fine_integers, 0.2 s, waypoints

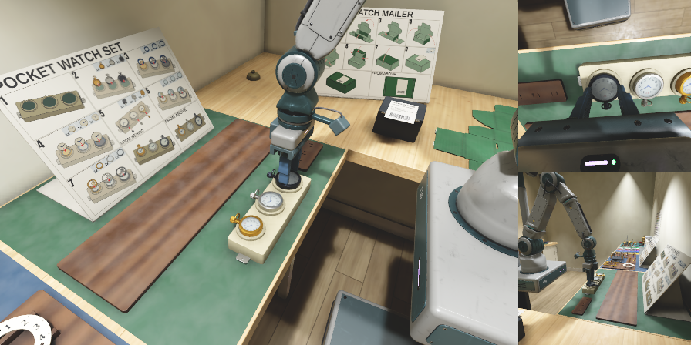R 436 -11 65, 0 1 -100, 8 100 1, 41. Base. Camera 301 467 468, 31 -71 -64, -91 -41 2
43627,-1052,6499,1270,31361,108,4102,0,0,0

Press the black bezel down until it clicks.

43661,-1078,6497,1261,31361,110,4102,-1,0,-4
